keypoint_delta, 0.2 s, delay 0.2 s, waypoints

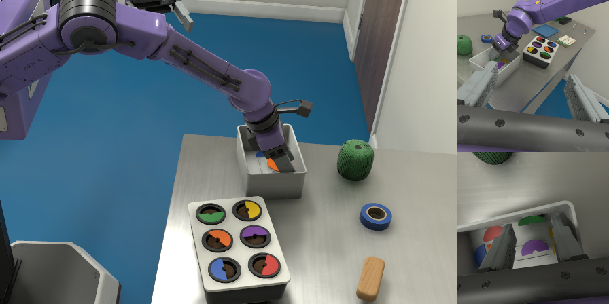R 169 815 1024, 47 88 3, 6 0 -100, 51. L -101 612 1232, 47 25 -84, -86 -5 -50, 94. Camera 869, 3 61 79, 100 -5 0

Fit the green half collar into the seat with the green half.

R502424501496503498496502498 L500500500
